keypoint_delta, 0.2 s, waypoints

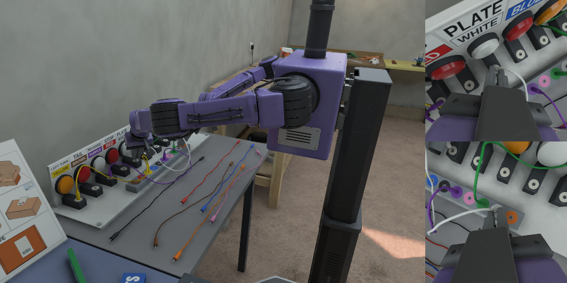R -113 563 1289, -53 84 -11, -20 0 98, 9. L -279 561 1149, -25 84 48, 89 0 45, 8. Base. Camera 634, 2 40 92, 100 -4 0

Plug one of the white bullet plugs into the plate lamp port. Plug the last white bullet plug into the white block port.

R500506500498500509502500491 L501505500492500496507500503 B500500500
